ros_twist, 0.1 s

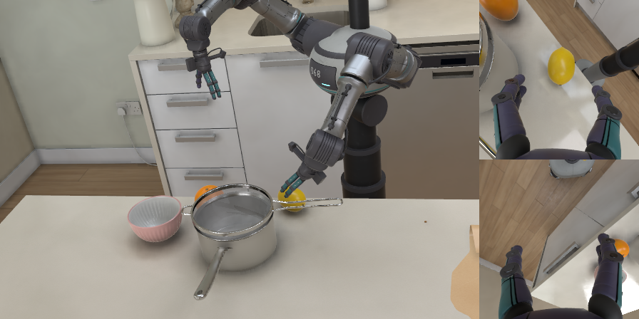R 386 -146 218, 0 0 -100, 0 100 0, 83, tips 0 -50 96, 8 49 97, -8 49 97. L 380 242 102, 0 -62 -79, -100 -8 6, 78, tips 0 45 97, 8 -44 97, -8 -44 97. Camera 990 1201 851, -38 -78 -50, -84 51 -15

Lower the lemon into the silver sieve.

right_twist: {linear: {x: 0.000, y: 0.000, z: 0.000}, angular: {x: 0.00, y: 0.00, z: 0.00}}
right_gripper: {position: 0.083}
right_thumb: {thumb_x: 0.000, thumb_y: 0.000, thumb_z: 0.000}
right_index: {index_x: 0.000, index_y: 0.000, index_z: 0.000}
right_middle: {middle_x: 0.000, middle_y: 0.000, middle_z: 0.000}
left_twist: {linear: {x: -0.003, y: -0.004, z: -0.010}, angular: {x: -0.04, y: -0.02, z: -0.05}}
left_gripper: {position: 0.077}
left_thumb: {thumb_x: 0.000, thumb_y: 0.000, thumb_z: 0.000}
left_index: {index_x: 0.000, index_y: 0.000, index_z: 0.000}
left_middle: {middle_x: 0.000, middle_y: 0.000, middle_z: 0.000}
